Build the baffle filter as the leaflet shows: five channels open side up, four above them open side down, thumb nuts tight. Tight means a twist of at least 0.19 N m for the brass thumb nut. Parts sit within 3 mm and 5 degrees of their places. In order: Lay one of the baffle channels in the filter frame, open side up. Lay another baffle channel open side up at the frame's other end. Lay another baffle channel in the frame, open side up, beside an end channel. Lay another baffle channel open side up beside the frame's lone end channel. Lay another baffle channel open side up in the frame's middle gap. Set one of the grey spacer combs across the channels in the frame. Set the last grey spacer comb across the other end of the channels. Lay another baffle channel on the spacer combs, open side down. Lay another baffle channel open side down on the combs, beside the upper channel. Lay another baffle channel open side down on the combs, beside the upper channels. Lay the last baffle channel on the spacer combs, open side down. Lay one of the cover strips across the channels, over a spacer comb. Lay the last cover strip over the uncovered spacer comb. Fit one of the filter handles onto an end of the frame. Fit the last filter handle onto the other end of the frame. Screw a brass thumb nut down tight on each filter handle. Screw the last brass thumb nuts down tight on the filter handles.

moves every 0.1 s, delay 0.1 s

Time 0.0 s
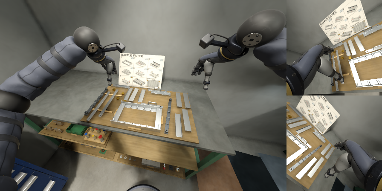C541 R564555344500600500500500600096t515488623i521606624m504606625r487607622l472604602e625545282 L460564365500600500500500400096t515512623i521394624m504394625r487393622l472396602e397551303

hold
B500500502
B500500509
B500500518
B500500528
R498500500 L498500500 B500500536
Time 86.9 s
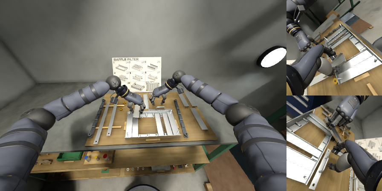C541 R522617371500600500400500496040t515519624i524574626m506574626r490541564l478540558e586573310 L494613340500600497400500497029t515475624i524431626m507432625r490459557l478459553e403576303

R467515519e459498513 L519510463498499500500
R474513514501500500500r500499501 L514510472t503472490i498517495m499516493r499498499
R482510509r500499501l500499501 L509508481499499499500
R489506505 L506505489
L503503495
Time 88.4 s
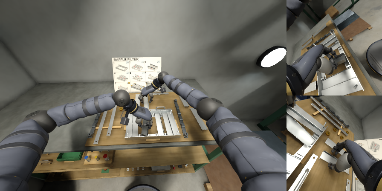C541 R507624379500600500400500496040t515519624i524574626m506574626r490540566l479539560e568573315 L502617324492600498401492491011t513463622i525428627m506447620r490457556l478458551e406576305

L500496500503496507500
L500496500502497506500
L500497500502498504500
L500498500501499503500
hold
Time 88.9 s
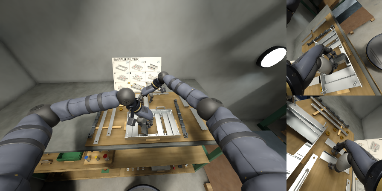C541 R507624379500600500400500496040t515519624i524574626m506574626r490540566l479539560e568573315 L501615324481598501403482484011t512463622i525428627m506447620r490457556l478458551e409573307

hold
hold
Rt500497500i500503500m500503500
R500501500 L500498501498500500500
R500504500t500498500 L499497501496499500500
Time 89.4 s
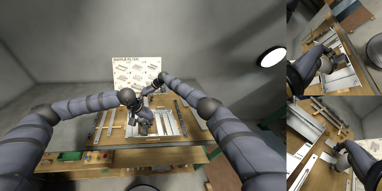C541 R507624379500600500400500496043t515518624i524576626m506576626r490540566l479539560e568573315 L501615324480598500403480485011t512463622i525428627m506447620r490457556l478458551e410572308

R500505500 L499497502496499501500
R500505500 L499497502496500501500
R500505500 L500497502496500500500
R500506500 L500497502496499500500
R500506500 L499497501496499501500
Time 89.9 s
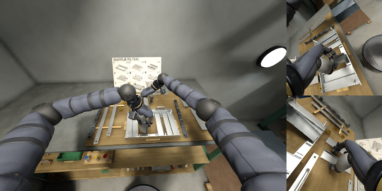C541 R507627379500600500400500495045t515517624i524577626m506577626r490540566l479539560e567574315 L501614325480598492403478485011t512463622i525428627m506447620r490457556l478458551e411572308

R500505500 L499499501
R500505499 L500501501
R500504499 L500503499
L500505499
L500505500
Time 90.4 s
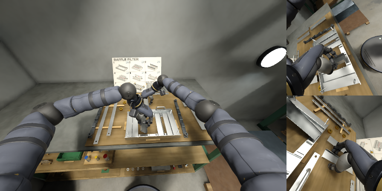C541 R507629379500600500400500496045t515517624i524577626m506577626r490540566l479539560e567575314 L500615325479597489404477485011t512463622i525428627m506447620r490457556l478458551e411572308

R500500500 L500504502
L500504502
L500504502
L499505501501500500500
L499506500502500500500t503486495i498516495m500503500
